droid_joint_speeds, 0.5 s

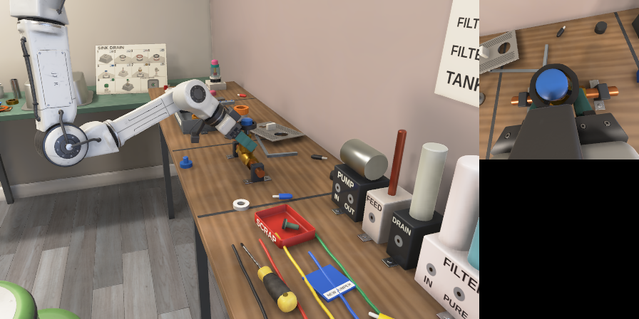R joints -51 -16 31 117 -10 -63 25, 784 -3 80, 71 0 -71, 0 -100 0, 45. Torso joints 562. Camera 408 -967 497, 31 86 -41, 94 -35 -1

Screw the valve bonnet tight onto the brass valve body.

[0.15, 0.55, -0.31, -0.59, -1.04, -0.81, 1.47, 0.63, 0.000]
